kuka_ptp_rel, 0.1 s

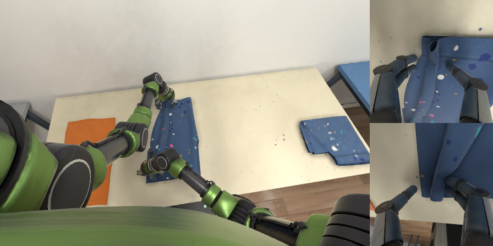R joints -62 1 85 41 -57 118, 224 212 833, -5 13 -99, 34 -93 -14, 57, tips 0 -38 146, 12 37 147, -12 37 147. L joints 6 27 53 33 -76 93, 624 241 834, -3 13 -99, 28 -95 -14, 57, tips 0 38 145, 12 -36 147, -12 -37 147. Torso joints 738. Base. Head 12 63. Camera 95 14 1724, 44 9 -89, 20 -98 0

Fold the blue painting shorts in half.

R: PTP_REL {A1 -0.19, A2 0.24, A3 -0.27, A4 -0.07, A5 0.15, A6 0.15}
R: GRIP(57.7)
L: PTP_REL {A1 0.11, A2 -0.24, A3 0.38, A4 -0.01, A5 -0.18, A6 -0.02}
L: GRIP(57.5)
